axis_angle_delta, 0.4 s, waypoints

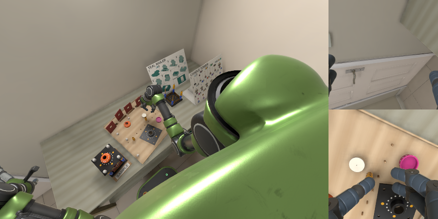R 541 -273 123, -5 -5 -100, -76 -64 7, 22, tips 0 -20 145, 12 19 147, -12 19 146. L 524 427 301, 80 37 -47, -43 -20 -88, 126, tips 0 75 145, 12 -74 147, -12 -74 147. Base. Head -40 57. Camera 87 -44 901, 42 -34 -84, -64 -77 0

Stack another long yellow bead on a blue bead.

right position: 0.3 4.8 -3.3; rotation: 0.78 0.63 -0.05 0.5; gripper: 2.3; thumb: 0.0 0.1 0.0; index: 0.0 0.1 0.0; middle: 0.0 0.0 0.0
left position: 0.0 0.0 0.0; rotation: 0.12 0.99 -0.07 0.4
base: 0.0 0.0 0.0
head: 0.1 -0.1
